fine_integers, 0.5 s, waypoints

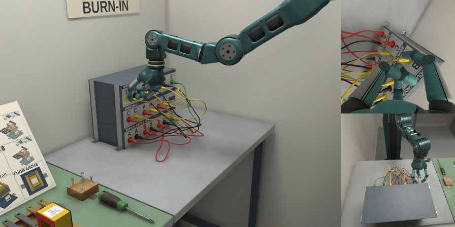R 684 150 1060, 60 9 -80, 80 -6 59, 30, tips 0 30 106, 17 10 152, -18 10 152. Base. Camera -133 1079 1441, 55 -77 -34, -82 -58 -1
68402,15017,105959,19135,18631,7276,2992,0,2962,10600,1703,983,15223,-1774,1025,15189,0,0,0

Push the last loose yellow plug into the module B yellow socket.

67954,15023,105793,18699,18208,7509,2969,0,2952,10611,1703,956,15227,-1844,1051,15176,13,0,0
